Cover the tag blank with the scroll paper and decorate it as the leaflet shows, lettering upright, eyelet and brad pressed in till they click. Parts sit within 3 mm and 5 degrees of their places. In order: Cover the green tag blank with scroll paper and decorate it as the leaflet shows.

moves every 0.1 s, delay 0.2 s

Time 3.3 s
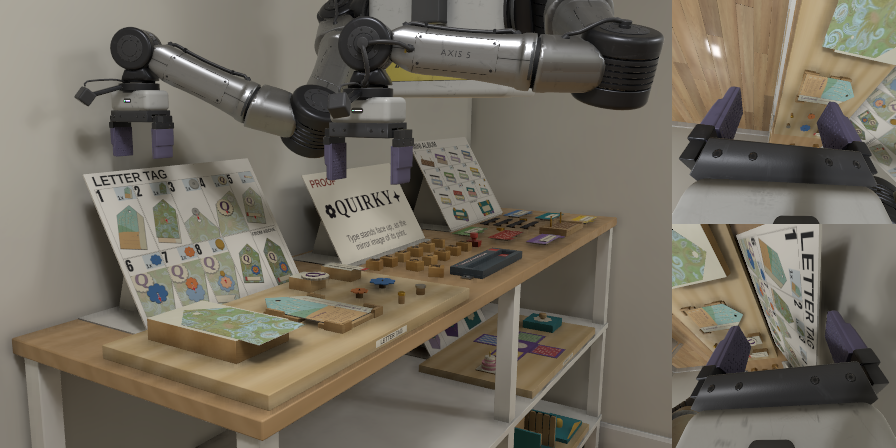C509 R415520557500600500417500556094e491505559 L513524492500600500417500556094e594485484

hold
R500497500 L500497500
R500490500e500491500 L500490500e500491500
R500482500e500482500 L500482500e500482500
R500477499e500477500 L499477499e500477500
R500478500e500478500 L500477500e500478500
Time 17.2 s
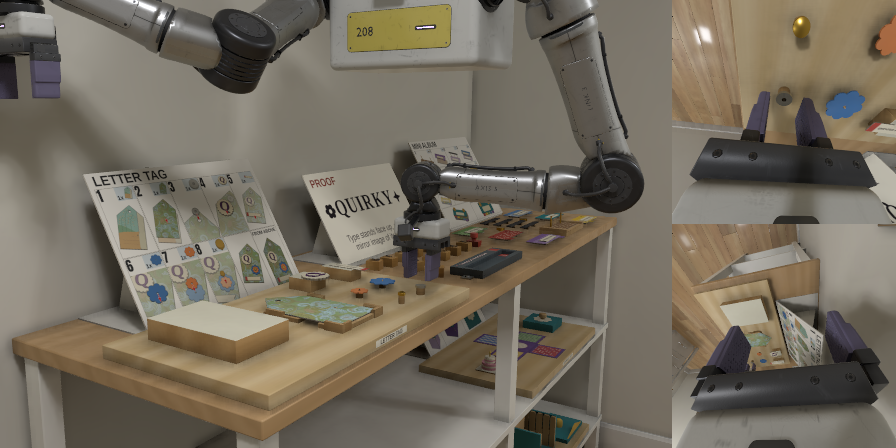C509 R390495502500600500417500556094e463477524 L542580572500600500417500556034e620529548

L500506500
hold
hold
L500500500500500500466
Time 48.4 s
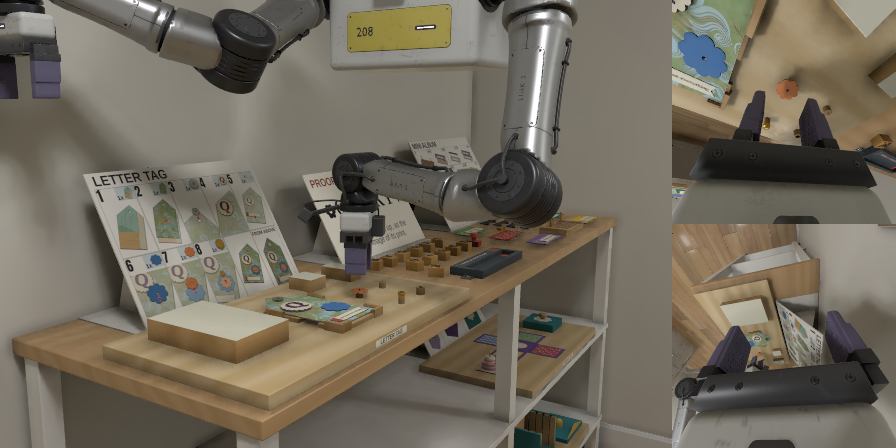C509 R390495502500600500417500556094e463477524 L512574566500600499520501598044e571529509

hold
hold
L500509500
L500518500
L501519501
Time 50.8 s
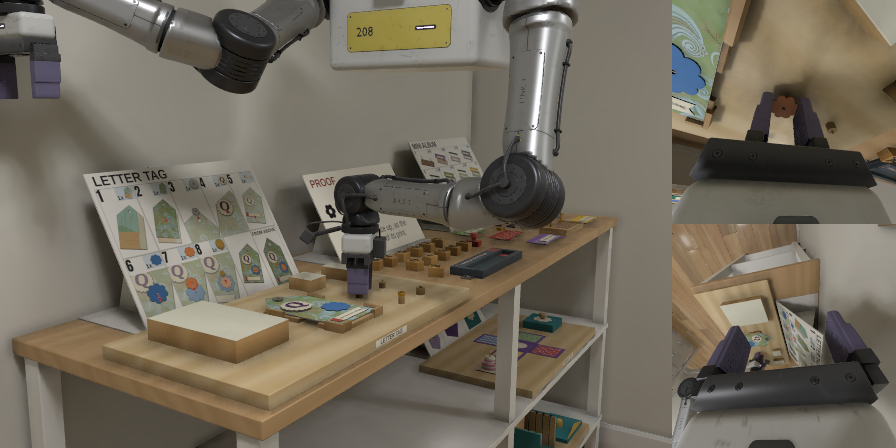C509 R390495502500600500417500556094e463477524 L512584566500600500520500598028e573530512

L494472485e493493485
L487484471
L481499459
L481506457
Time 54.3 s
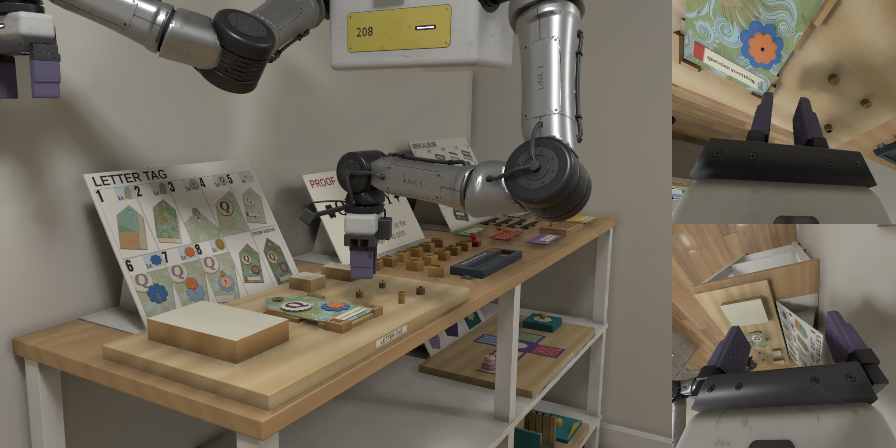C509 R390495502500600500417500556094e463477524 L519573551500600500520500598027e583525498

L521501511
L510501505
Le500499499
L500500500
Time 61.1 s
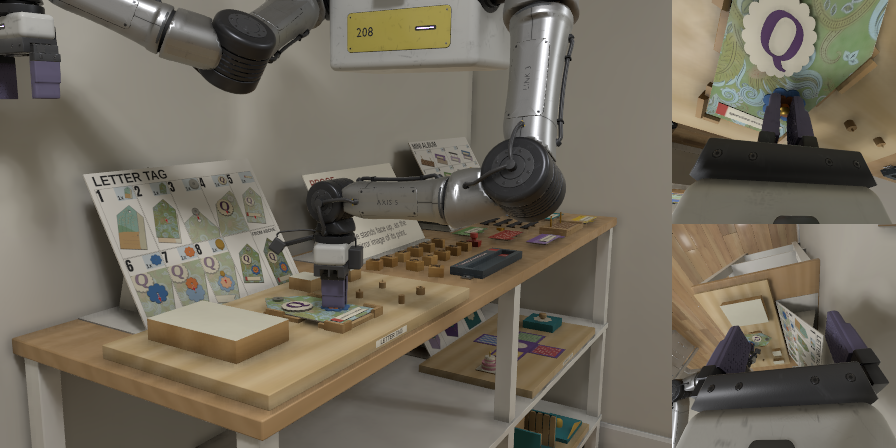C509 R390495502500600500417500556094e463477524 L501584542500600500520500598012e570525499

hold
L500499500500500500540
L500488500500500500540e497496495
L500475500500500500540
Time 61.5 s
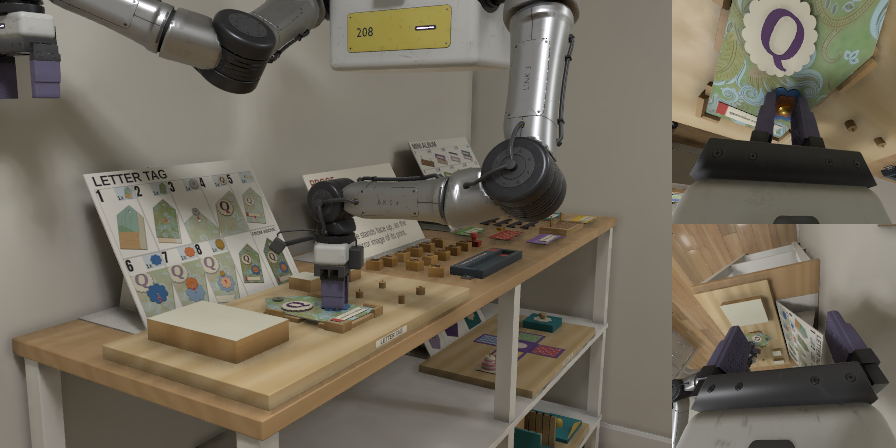C509 R390495502500600500417500556094e463477524 L501584542500600500520500598022e570525499

L503461498500500500540
L508453497500500500540
L516452493500500500536
L521456491
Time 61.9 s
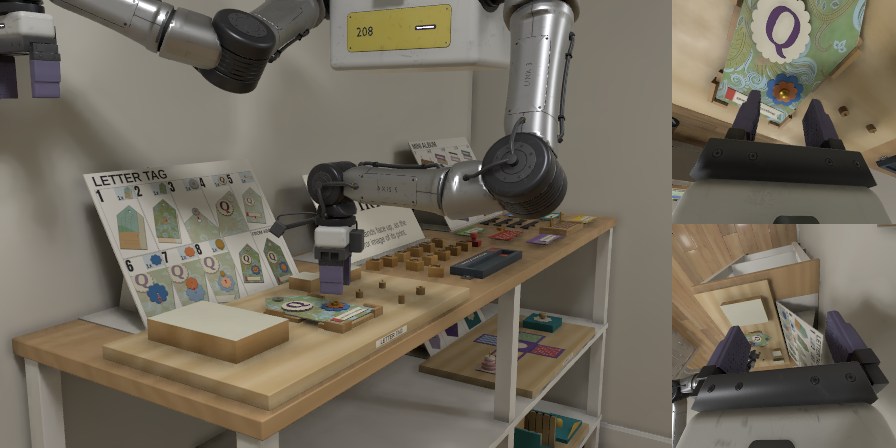C509 R390495502500600500417500556094e463477524 L502571541500600500520500598062e570522494

L520466491
L513477494
L507489497
hold
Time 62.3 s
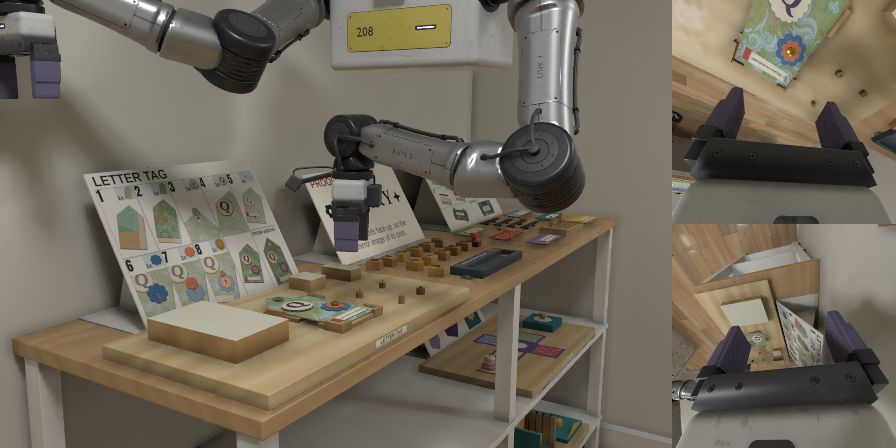C509 R390495502500600500417500556094e463477524 L509555538499600500520500598094e574519490

hold
hold
hold
L491508501500500500460
L481517503500500500460
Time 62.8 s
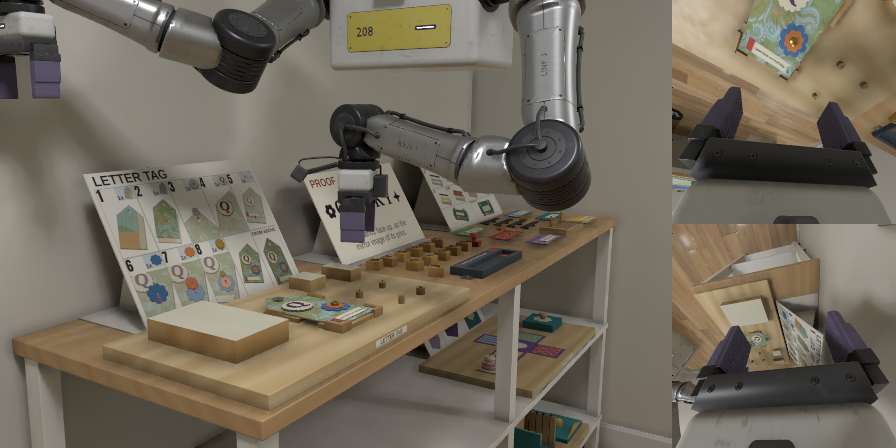C509 R390495502500600500417500556094e463477524 L511552537500600500520500598094e575519489

L472525505500500500460e479503509
L469529505
L467530504500500500460
L467530505500500500460
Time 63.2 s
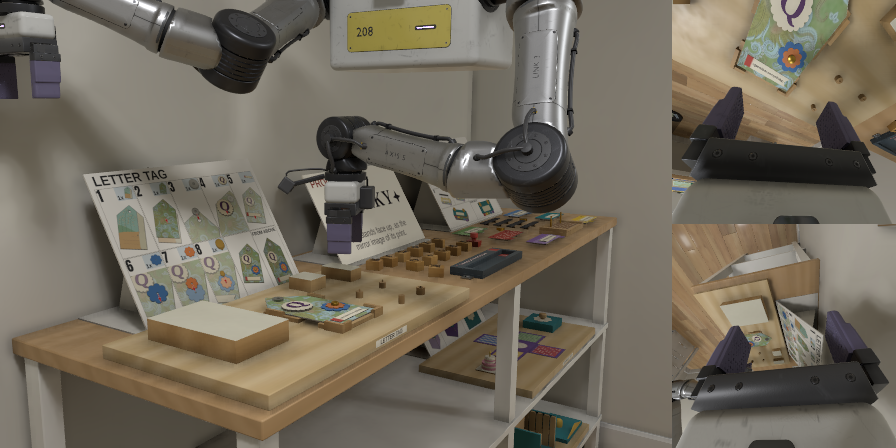C509 R390495502500600500417500556094e463477524 L502561539500600500520500598082e567520492

L468529504500500501460
L472526504500500501460
L482521503
L490516502
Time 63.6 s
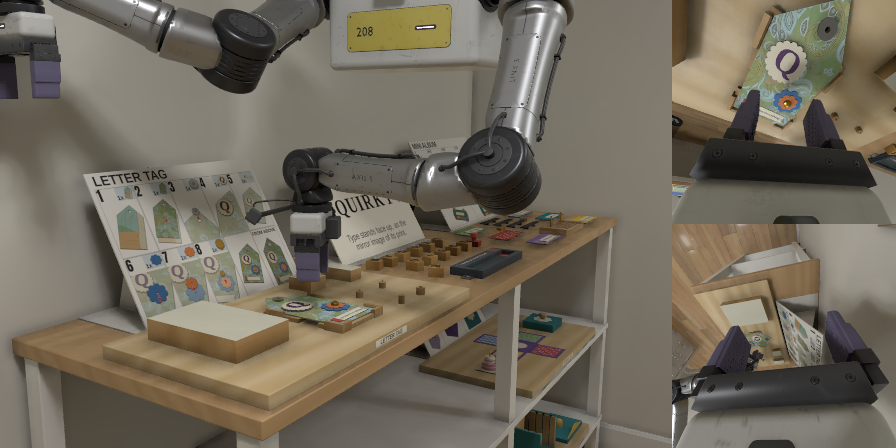C509 R390495502500600500417499556094e463477524 L488573540500600500520500598046e557521500

L496514500
L499513500
L500512500
L500511500
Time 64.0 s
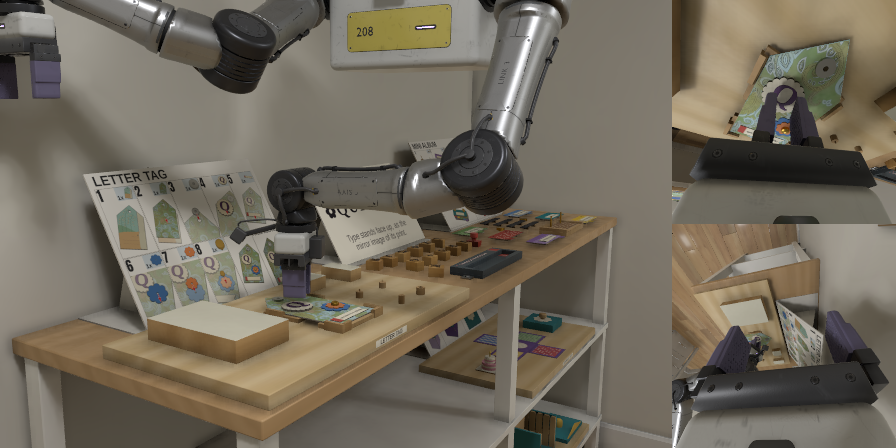C509 R390495502500600500417500556094e463477524 L484581541500600500520500598020e555522503

L500509500
L500508500
L500508500
hold
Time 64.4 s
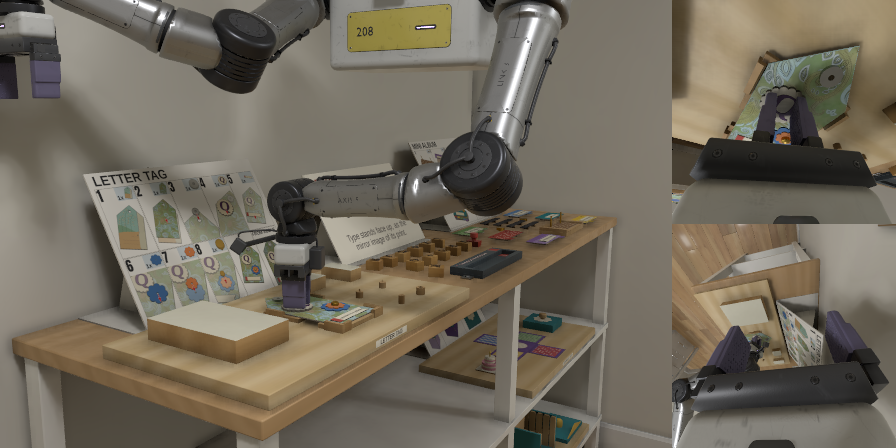C509 R390495502500600500417500556094e463477524 L484584541500600500520500598020e555523504

hold
L500506500
L500503500
L500501500
L500496500500500500540
L500485500500500500540
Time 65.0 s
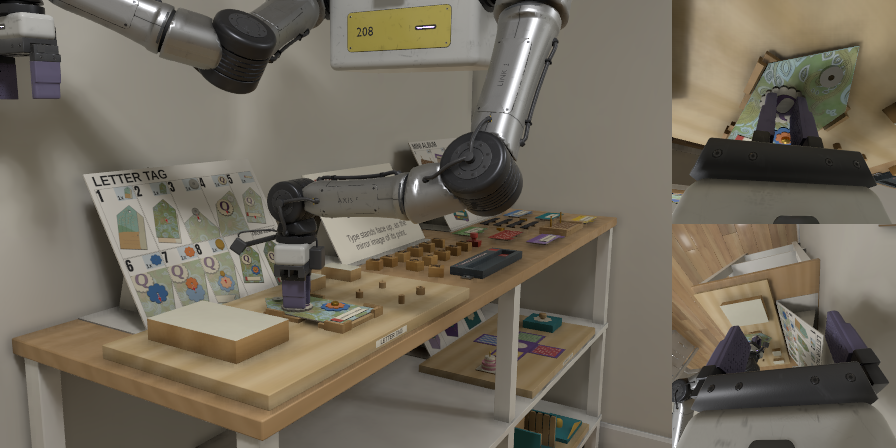C509 R390495502500600500417500556094e463477524 L484584541500600500520500598020e555523504

L501474500500500500540
L507464499500500500540e502493485
L515458497500500500540
L528461495500500500540
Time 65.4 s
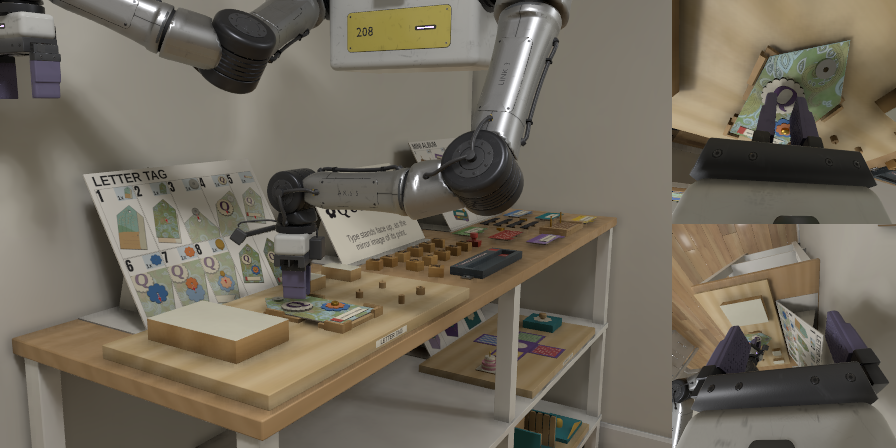C509 R390495502500600500417500556094e463477524 L484578541500600500520500598021e556522502

L539467495500500500540
L545473494500500499540
L542476494500500499536
L533481496
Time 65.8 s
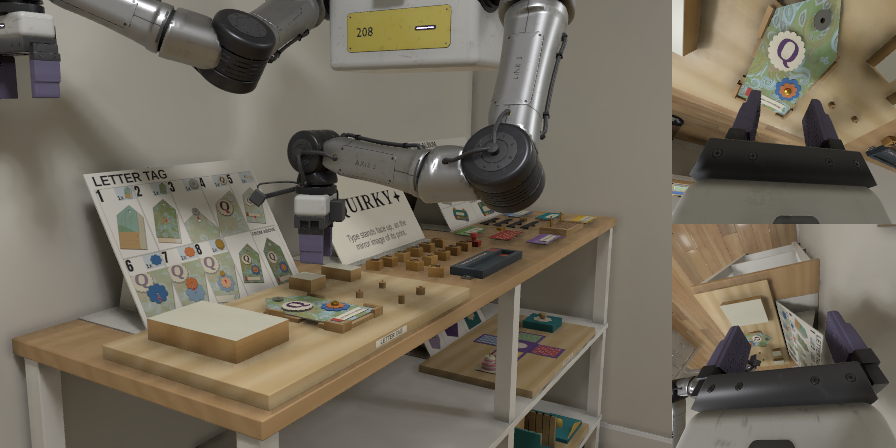C509 R390495502500600500417500556094e463477524 L495561540499600500520500598057e563520494

L524487497
L512494498
L504498499
hold
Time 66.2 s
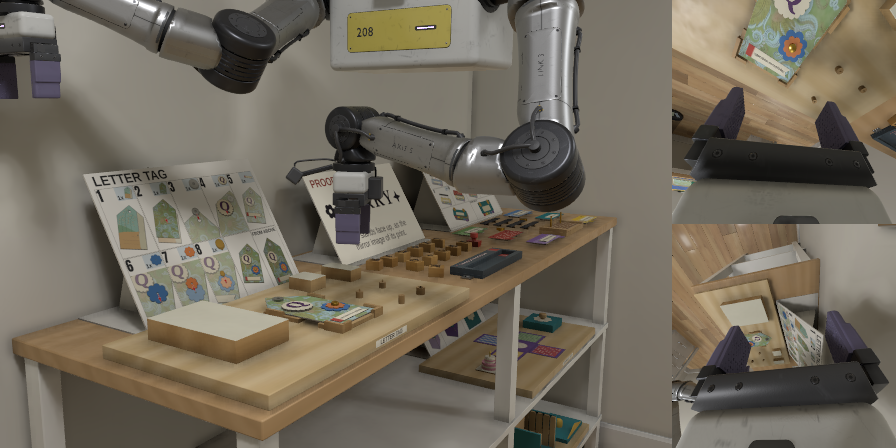C509 R390495502500600500417500556094e463477524 L510553538500600500520500598093e574519489

hold
hold
hold
hold
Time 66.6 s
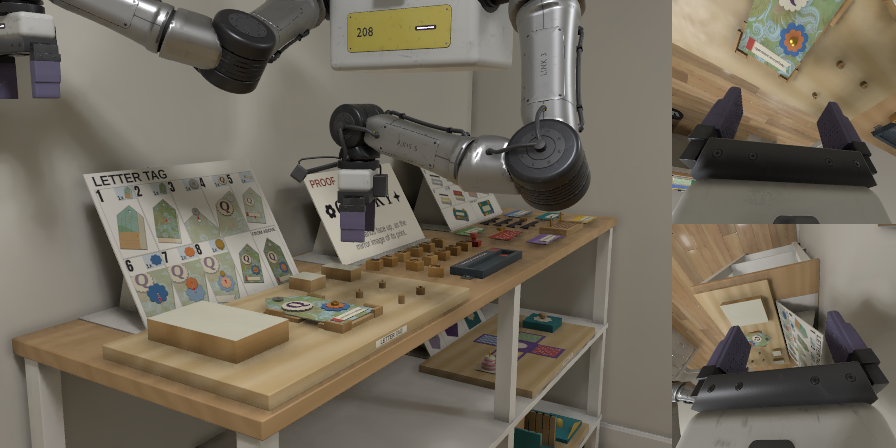C509 R390495502500600500417500556094e463477524 L511552537500600500520500598093e575518488

hold
hold
hold
hold
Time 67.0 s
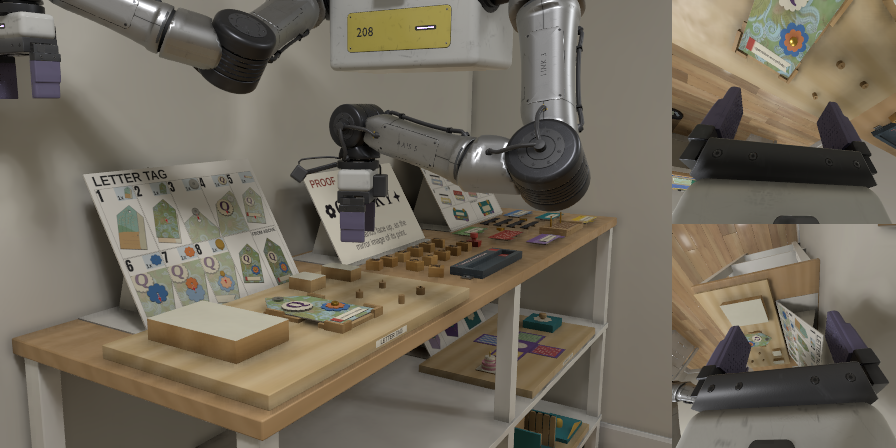C509 R390495502500600500417500556094e463477524 L511552537500600500520500598093e575518488

hold
hold
hold
hold
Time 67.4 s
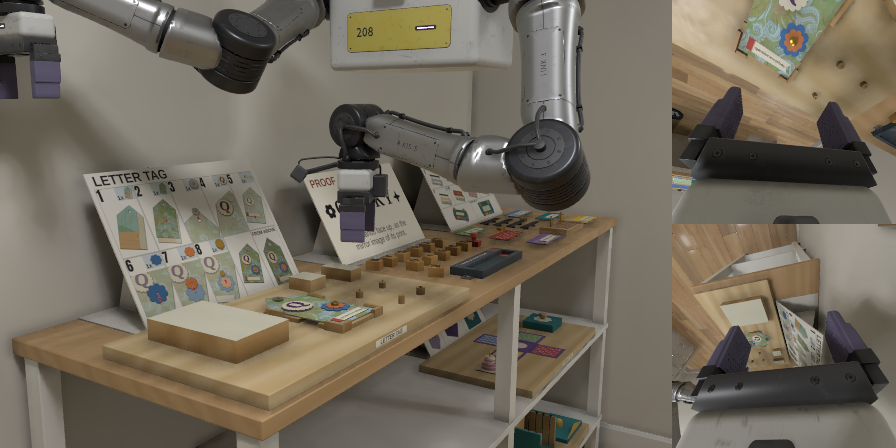C509 R390495502500600500417500556094e463477524 L511552537500600500520500598093e575518488

done
